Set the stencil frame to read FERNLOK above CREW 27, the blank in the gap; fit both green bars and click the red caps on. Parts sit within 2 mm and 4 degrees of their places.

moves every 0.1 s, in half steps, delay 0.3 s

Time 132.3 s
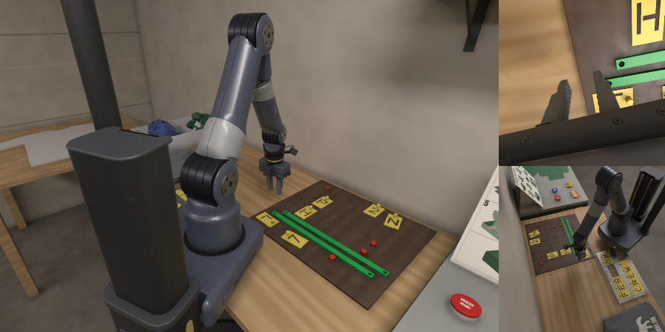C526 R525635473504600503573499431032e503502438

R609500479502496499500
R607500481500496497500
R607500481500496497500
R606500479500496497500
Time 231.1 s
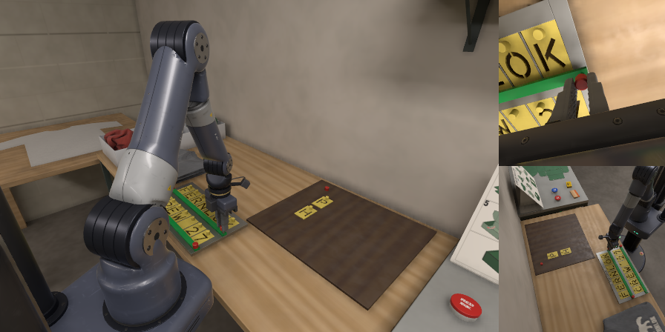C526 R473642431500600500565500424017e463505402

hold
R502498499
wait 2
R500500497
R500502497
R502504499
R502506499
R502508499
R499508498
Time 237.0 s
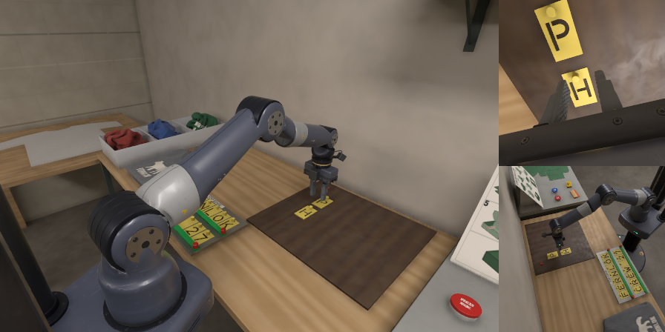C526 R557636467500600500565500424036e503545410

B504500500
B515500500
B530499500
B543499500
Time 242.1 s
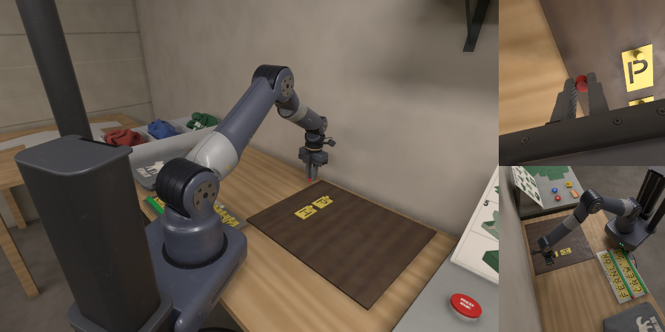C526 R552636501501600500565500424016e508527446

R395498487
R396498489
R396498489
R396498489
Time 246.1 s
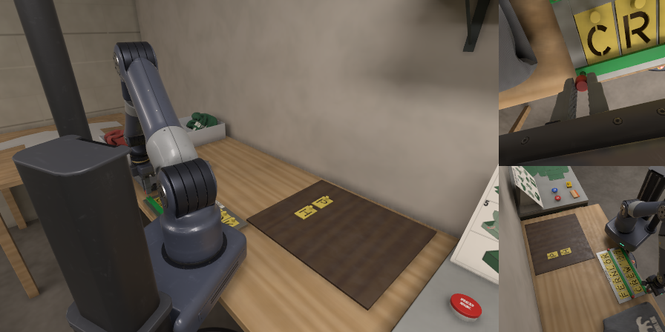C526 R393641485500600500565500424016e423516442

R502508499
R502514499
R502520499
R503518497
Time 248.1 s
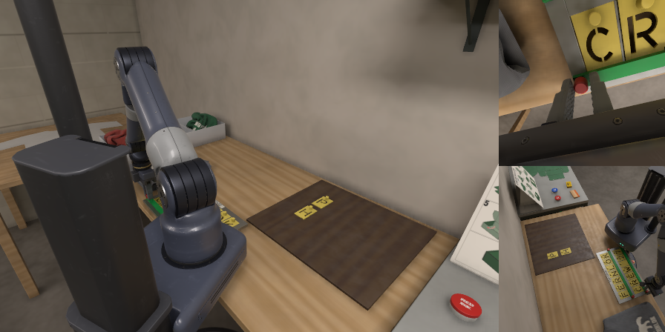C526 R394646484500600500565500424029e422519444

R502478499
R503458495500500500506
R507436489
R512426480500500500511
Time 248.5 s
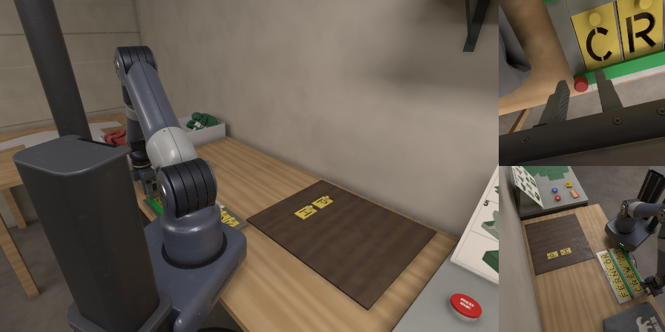C526 R394644484501600500565499424036e422518443

R520422471
R527428460500500500514
R530436458
R525450464500500500508
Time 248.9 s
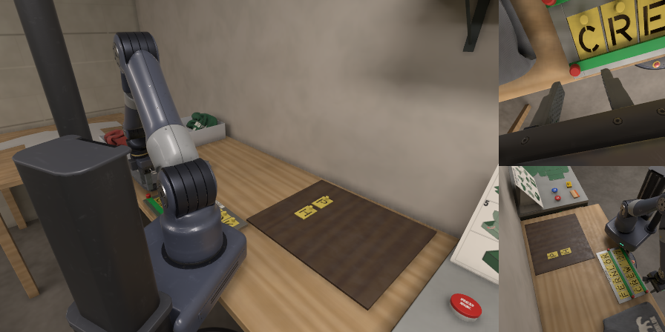C526 R397629480500600500565500424053e428507434

R517466473
R512480483
hold
hold
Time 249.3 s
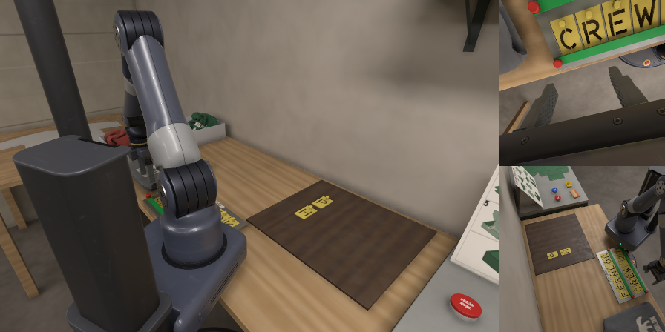C526 R402618473500600500565500424070e435499424

hold
hold
hold
hold
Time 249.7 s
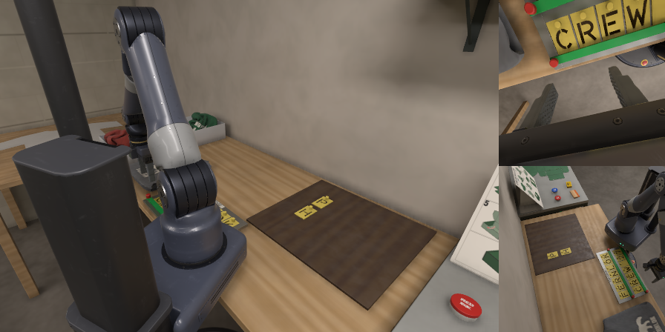C526 R402617472500600500565500424070e436498424

hold
hold
hold
hold
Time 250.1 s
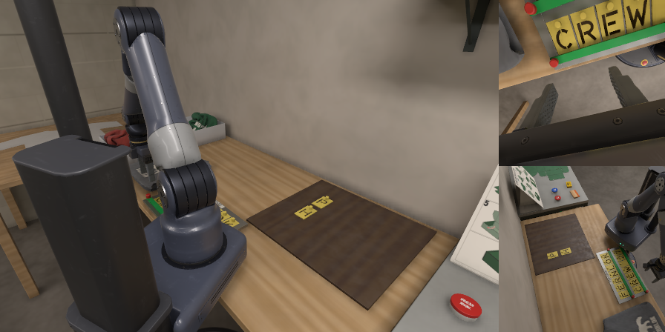C526 R402617472500600500565500424070e436498424

hold
hold
hold
hold
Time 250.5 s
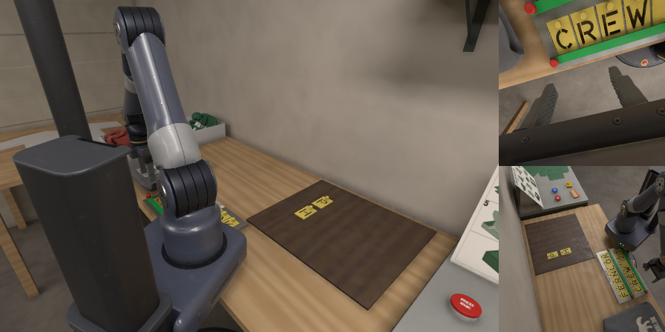C526 R402617472500600500565500424070e436498424

done
